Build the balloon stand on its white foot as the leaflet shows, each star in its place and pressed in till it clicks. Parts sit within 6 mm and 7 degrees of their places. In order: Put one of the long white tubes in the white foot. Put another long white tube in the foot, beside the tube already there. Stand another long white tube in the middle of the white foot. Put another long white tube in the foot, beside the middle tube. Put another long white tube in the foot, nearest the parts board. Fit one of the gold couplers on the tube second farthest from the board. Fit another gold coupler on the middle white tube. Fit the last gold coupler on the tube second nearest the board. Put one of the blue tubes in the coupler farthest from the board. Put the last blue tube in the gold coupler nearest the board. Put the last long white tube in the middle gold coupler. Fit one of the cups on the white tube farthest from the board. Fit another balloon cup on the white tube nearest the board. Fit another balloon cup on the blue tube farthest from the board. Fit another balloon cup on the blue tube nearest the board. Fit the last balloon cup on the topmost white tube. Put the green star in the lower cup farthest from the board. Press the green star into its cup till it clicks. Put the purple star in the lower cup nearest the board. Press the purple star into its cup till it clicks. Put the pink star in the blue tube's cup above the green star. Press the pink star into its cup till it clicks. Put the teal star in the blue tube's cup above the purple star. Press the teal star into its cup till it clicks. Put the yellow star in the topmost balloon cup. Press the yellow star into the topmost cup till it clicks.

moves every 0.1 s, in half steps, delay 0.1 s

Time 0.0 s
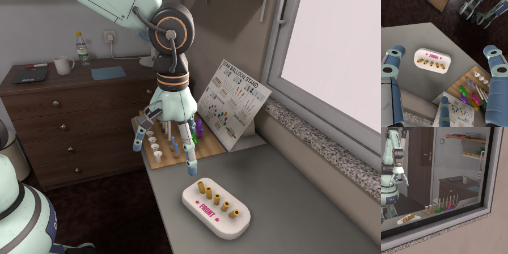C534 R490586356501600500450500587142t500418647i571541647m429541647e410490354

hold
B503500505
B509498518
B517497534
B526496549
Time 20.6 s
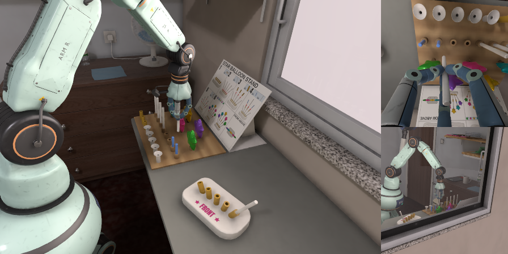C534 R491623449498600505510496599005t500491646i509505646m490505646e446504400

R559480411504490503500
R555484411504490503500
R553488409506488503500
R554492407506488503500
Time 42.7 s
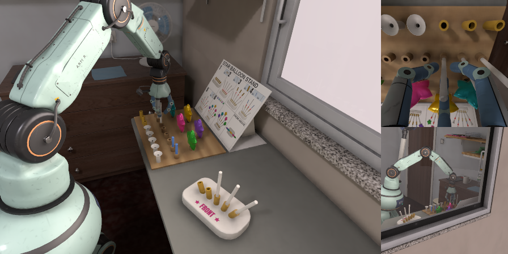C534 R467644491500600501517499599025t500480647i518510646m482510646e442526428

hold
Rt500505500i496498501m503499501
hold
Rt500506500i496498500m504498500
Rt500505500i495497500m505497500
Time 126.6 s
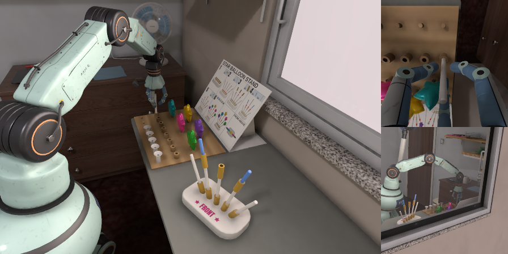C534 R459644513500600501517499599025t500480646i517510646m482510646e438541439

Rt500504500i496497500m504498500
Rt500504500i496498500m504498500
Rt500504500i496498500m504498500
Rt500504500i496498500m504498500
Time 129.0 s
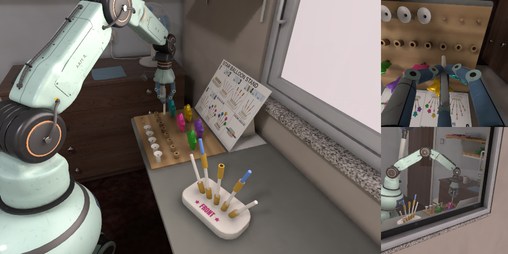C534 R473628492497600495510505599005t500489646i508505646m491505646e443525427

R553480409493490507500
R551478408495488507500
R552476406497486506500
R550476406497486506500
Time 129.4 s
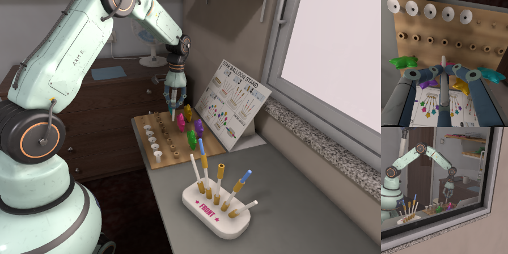C534 R485624471493599492501508600005t500489646i508505646m490505646e448517416

R548474406497486506500
R546472403499486504500
R544470403501486504500
R544468403503488505500
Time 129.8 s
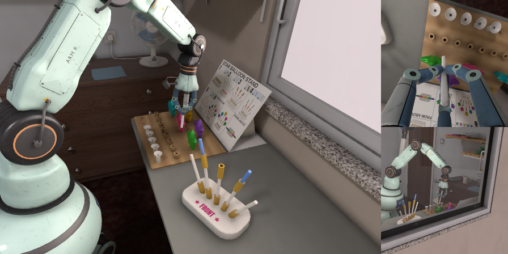C534 R496618450490599491490508599005t500489646i508505646m490505646e451510405

R544466405504488503500
R542464403502488500500
R540464405504490501500
R538462402504492499500
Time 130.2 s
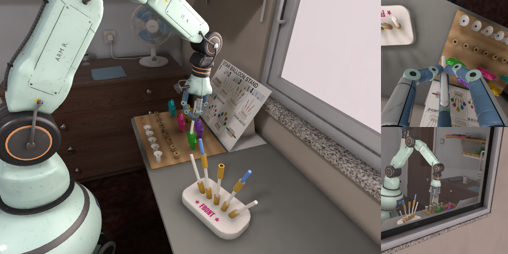C534 R505610429489599494481504598005t500489646i508505646m490505646e451503393

R536464404505492497500
R536462404505492495500
R536460404503494494500
R534460404501498492500
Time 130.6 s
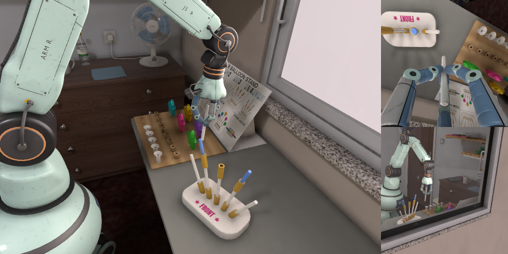C534 R513602408492600498476500597005t500489646i508505646m490505646e448498383

R532460405501500492500
R527462407501502492500
R527466409501502492500
R523476420499504494500
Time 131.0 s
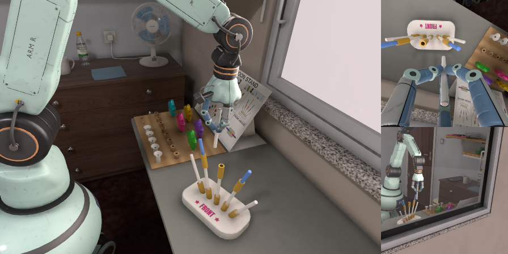C534 R520593387498600500476499597005t500489646i508505646m490505646e444494375

R517488436499506496500
R510506461498504500500
R505520478
R503516492498500502500
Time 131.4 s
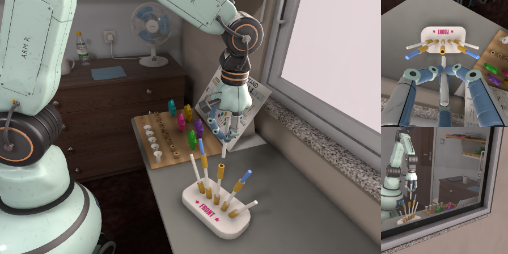C534 R523593375500600500479500598005t500489646i508505646m490505646e445494371

hold
Ri491494494m509493495
hold
R500502500
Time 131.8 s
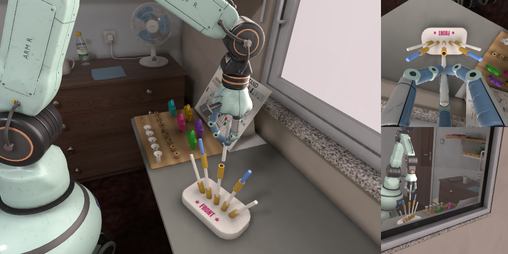C534 R523594374499600499479501598005t500489646i508504646m490505646e445494371

R498506498502500500500
R495510495504500501500
R495512493504500499500
R497512495
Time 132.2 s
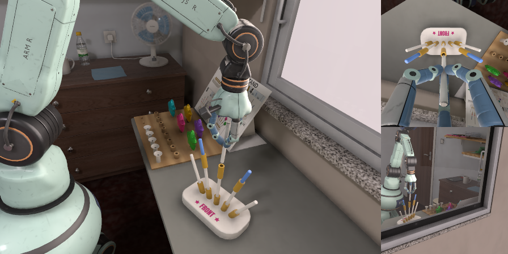C534 R523595374499600501479499598005t500489646i508504646m490505646e446494371

R498510500
R500510500
R500510500
R500508500
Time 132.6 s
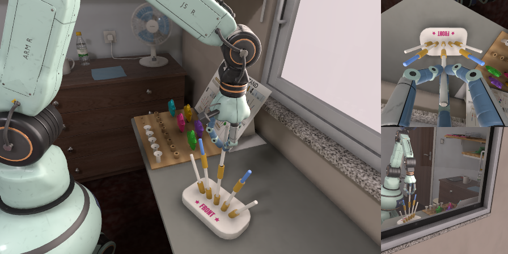C534 R522598373500600502479498598005t500489646i508504646m490505646e446494371

R500508500
R500510500
hold
hold
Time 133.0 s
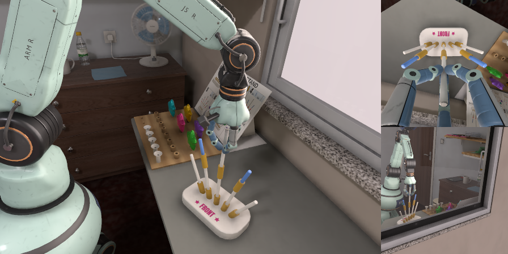C534 R522600373500600502479498598005t500489646i508504646m490505646e447495371

hold
R500508500
R500516500
R500518500i491496495
R500516500t500506497i493497496m507495496
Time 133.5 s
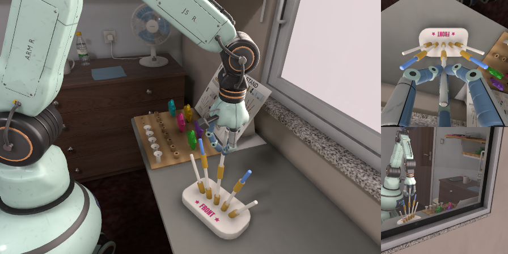C534 R522602373500600502479498598005t500489646i508504646m490505646e448495371

Rt500502499i498499499m502498499
Rt500499500i501500500m499501500
Rt500497500i503501500m497502500
Rt500495500i504502500m496502500
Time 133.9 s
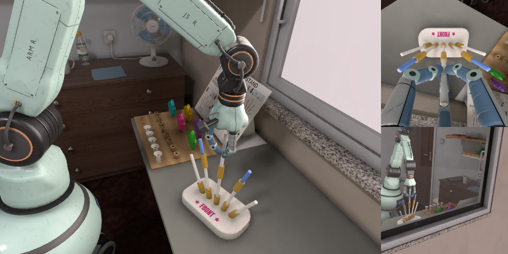C534 R522603373500600502479498598008t500487646i510505646m489506646e448495371

Rt500491500i509505500m493504500
Rt500494500i507505500
hold
Rt500500501
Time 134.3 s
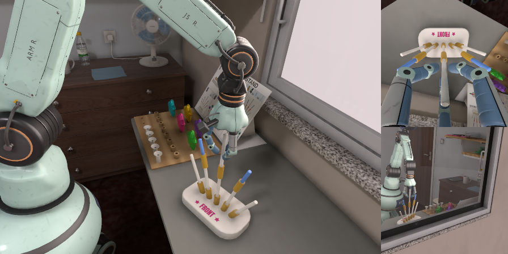C534 R522603373500600502479498598024t500480646i517509646m483509646e448495371

hold
hold
hold
R500480500
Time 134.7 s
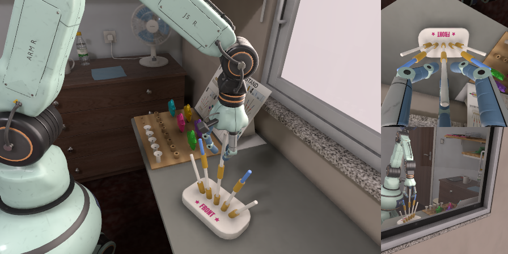C534 R522603373500600502479498598025t500480647i518510646m482510646e448495371

R500456500
R500438498
R500430498
R500436500
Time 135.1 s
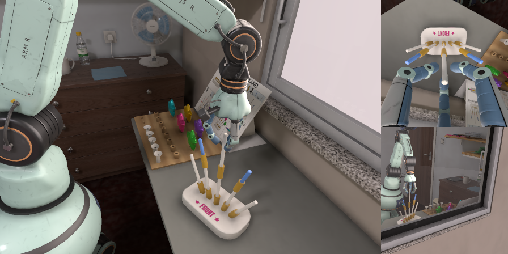C534 R522593373500600502479498598025t500480647i518510646m482510646e445494371

R495448503
R482472510
R467494518
R449518529
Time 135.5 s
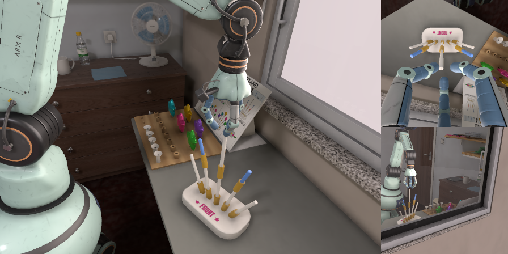C534 R519584375500600502479498598025t500480647i518510646m482510646e437491371

R438534540t500494500i505503501m495503501
R428548550t500491500i507504501m493505501
R425554556m494504500
R427558560500502500500
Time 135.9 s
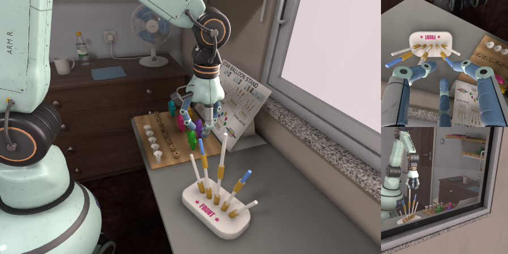C534 R504594386500600501479499598039t500472647i524514647m476514647e429489372

R431558561
R434558563
R436558566
R440560570502502502500
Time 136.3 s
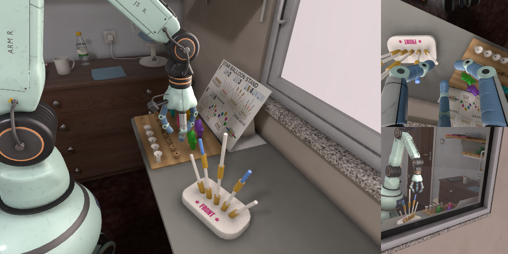C534 R489607400500600501480499598042t500471647i525514647m475514646e427489374

R444562571
R447564571502502500500
R451566572
R459574573
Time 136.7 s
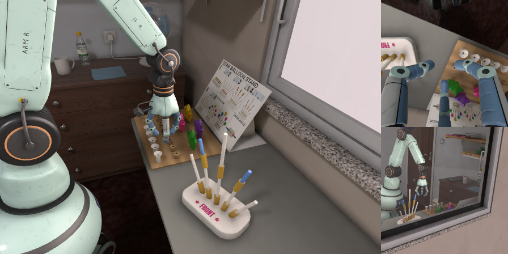C534 R478619413500600501481499598042t500471647i525514647m475514646e431490378

R466580568
R474582555500502500500
R484580540
R493566521
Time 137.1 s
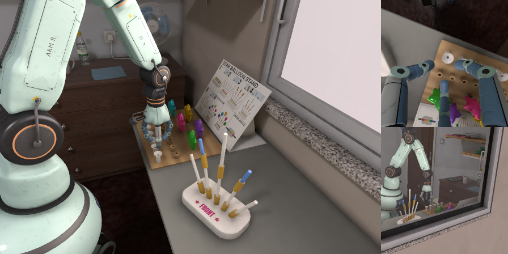C534 R471638427500600500482500598042t500471647i525514647m475514646e442500396

R499550510
R500526502
hold
R500500500
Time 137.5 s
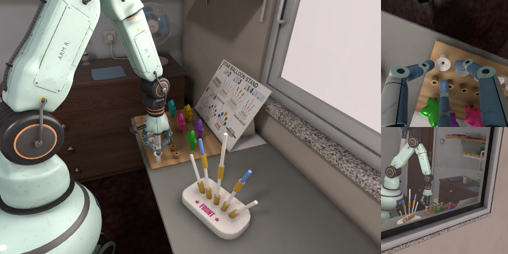C534 R471645428500600501482499598042t500471647i525514647m475514646e445504400

hold
R500502500
R500514498
R500526498
R500536500
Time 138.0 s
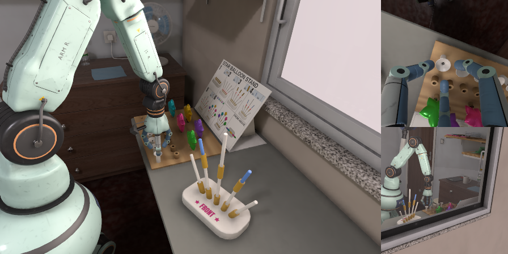C534 R471646428500600501482499598042t500471647i525514647m475514646e446505401

R500540500
R500538500
R500528500
R500516498
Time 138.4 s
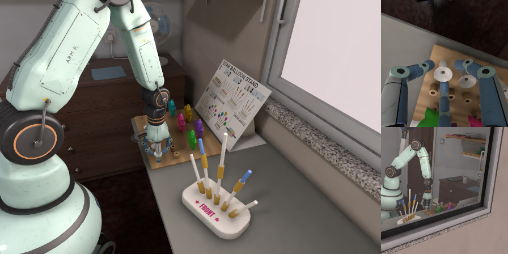C534 R471654428500600501482499598042t500471647i525514647m475514646e450510406

hold
hold
Rt500506499i495497499m504498500
hold
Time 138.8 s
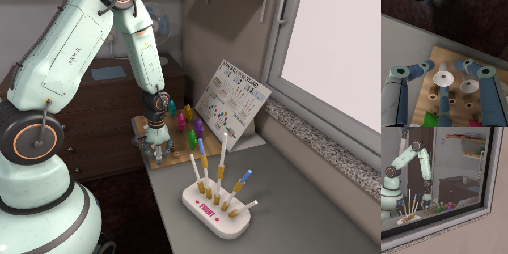C534 R471656428500600501482499598042t500471647i525514647m475514646e452511407

Rt500505500i495497500m504498500
Rt500504500i496498500m504498500
Rt500504500i496498500m504498500
Rt500505500i495497500m504498500
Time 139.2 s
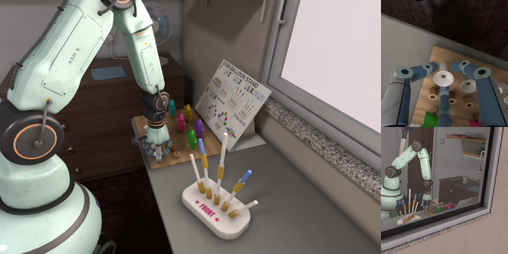C534 R471656428500600501482499598027t500479646i518511647m481511647e452511407

Rt500504500i496497500m504498500
Rt500504500i496497500m504497500
Rt500504500i495497500m504497500
Rt500504500i495498500m504497500
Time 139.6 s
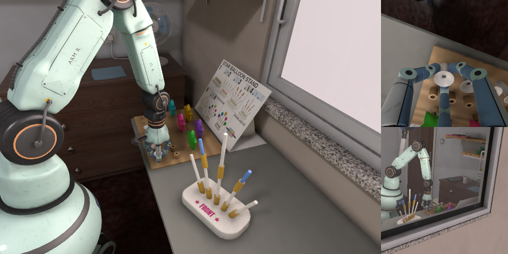C534 R471656428500600501482499598018t500483646i514508647m484509647e452511407

Rt500499500i497499500m504498500
Rt500499500i500500499m505498500
Rt500504498i495497497m503498498
Rt500508497i491495495m507496495
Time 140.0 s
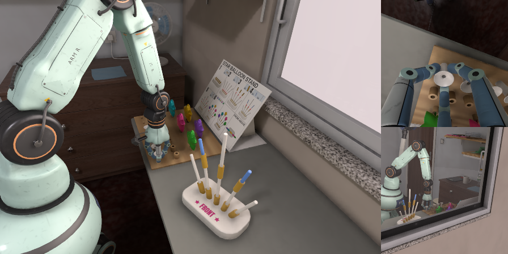C534 R471656428500600501482499598015t500483647i513507647m488507647e452511407

Rt500508497i490495495m507496495
Rm508496496
hold
hold
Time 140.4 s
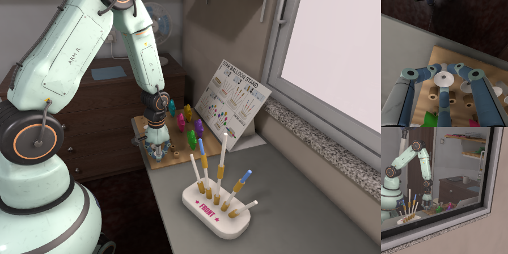C534 R471656428500600501482499598012t500485646i512507646m488507646e452511407

R500482502
R502462500
R514448500502500500500
R529442496
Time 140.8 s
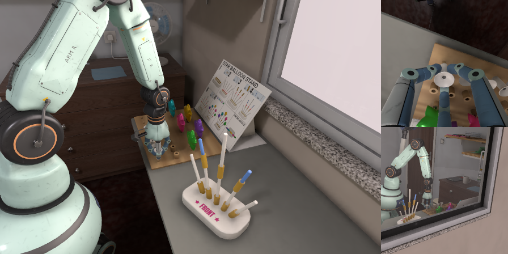C534 R471651428500600501482499598012t500485646i511507646m488507646e450509404

R548434493504500503500
R564428487505500505500
R574428478505500507500t500507497i490494495m509496495
R577434472505498507500t500508497i489494495m510495495
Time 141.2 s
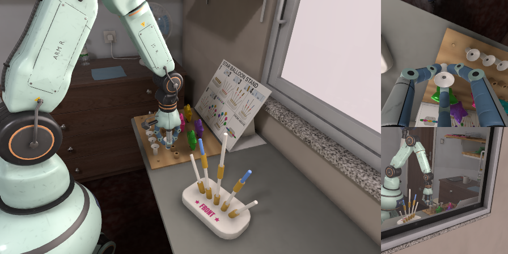C534 R483636426498600505482495598012t500485646i511507646m488507646e447502395

R581434467507498507500t500509496i488493494m511494494
R580438463507500507500
R581440457507500507500
R578446450509500507500
